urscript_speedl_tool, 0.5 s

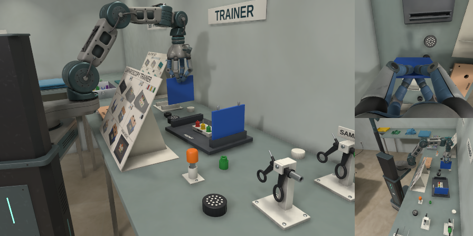R 2 207 1252, 0 100 1, -96 0 29, 10, tips 0 -14 156, 14 0 157, 0 15 156, -15 0 156. Base. Camera 390, -1 30 95, 100 5 0

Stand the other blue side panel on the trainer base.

speedl(in_tool([0.237, -0.112, -0.021, 0.00, 0.02, -0.08]), a=5)
rq_move(255)
set_thumb([0.000, 0.000, 0.000])
set_index([0.000, 0.000, 0.000])
set_middle([0.000, 0.000, 0.000])
set_ring([0.000, 0.000, 0.000])
set_base([0.000, 0.000, 0.000])
